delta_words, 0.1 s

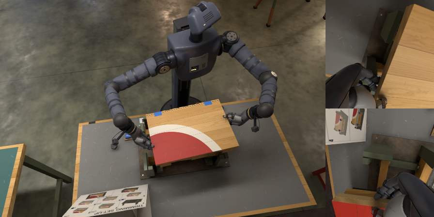R -106 1024 372, 88 29 -38, -27 96 10, 16, tips 15 34 123, 22 61 125, 4 68 128, -13 70 123, -28 75 110. L 304 1021 532, -88 31 37, -29 -95 11, 19, tips 14 -37 123, 22 -71 127, 2 -72 127, -12 -57 121, -28 -59 109. Base. Camera 1339, -4 86 51, 100 5 0

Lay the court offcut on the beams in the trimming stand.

R right 6 up 9 away 3 tipright 1 close 15t503527488i498481493m501482493r500490497l500497500 L right 1 up 8 away 1 tipnear 1 tipleft 1 close 15t506476489i498529491m502517494r500499501l500499500 B489500470
